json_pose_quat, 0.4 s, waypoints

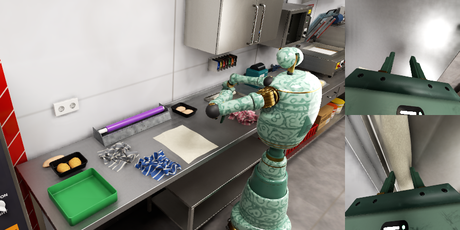R 693 -232 41, 47 1 -88, -88 -1 -47, 40. L 373 214 83, 17 -1 -99, -99 0 -17, 41. Base. Camera -732 1691 1105, 64 -59 -48, -67 -75 3
{"right": {"position": [0.693, -0.232, 0.041], "rotation": [0.173, -0.691, 0.682, -0.168], "gripper": 0.040}, "left": {"position": [0.373, 0.214, 0.083], "rotation": [0.057, -0.704, 0.705, -0.063], "gripper": 0.041}, "base": [0.000, 0.000, 0.000]}

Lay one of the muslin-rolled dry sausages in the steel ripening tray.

{"right": {"position": [0.691, -0.232, 0.039], "rotation": [0.173, -0.690, 0.682, -0.167], "gripper": 0.037}, "left": {"position": [0.374, 0.214, 0.083], "rotation": [0.057, -0.704, 0.705, -0.060]}}
